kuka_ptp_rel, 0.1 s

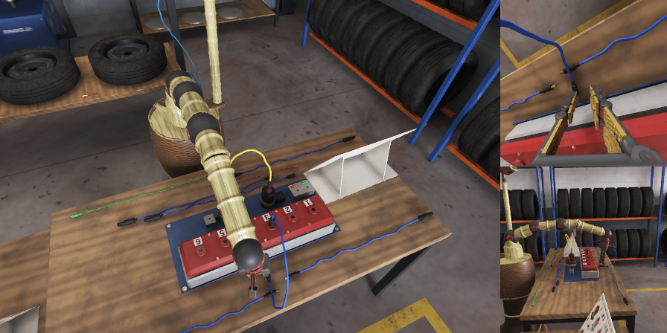R joints 5 69 4 35 12 78 -162, 848 -12 77, -10 21 -97, -44 -88 -14, 28. Torso joints 218. Base. Camera 1163 -217 1059, -59 30 -75, 44 90 1

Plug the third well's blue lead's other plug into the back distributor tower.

PTP_REL {A1 -0.23, A2 1.07, A3 -0.22, A4 -0.81, A5 0.37, A6 0.07, A7 -0.18}
